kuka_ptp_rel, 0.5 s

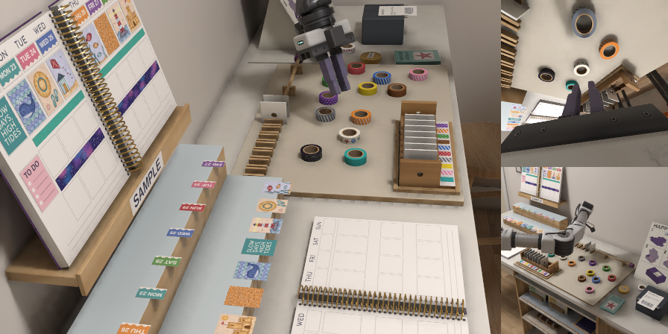R joints 46 82 -86 85 -73 101 -107, 733 20 113, -38 24 -90, -52 -86 -1, 16. Torso joints 647. Camera 442 1105 647, 35 -77 -53, -93 -37 -8

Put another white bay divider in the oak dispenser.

PTP_REL {A1 -9.19, A2 3.62, A3 -2.28, A4 -10.72, A5 -12.29, A6 -3.68, A7 -26.18}
